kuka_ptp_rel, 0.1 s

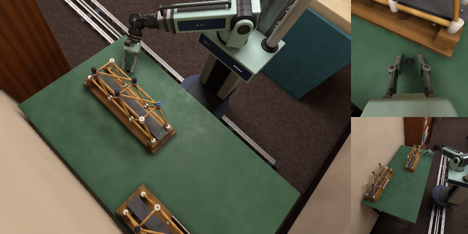R joints 50 74 15 15 -125 73 -97, 506 -272 22, 68 39 -61, 50 -87 0, 34. Torso joints 627. Base. Camera 904 271 1012, -35 -18 -92, -68 72 12

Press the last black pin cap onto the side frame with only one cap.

; hold
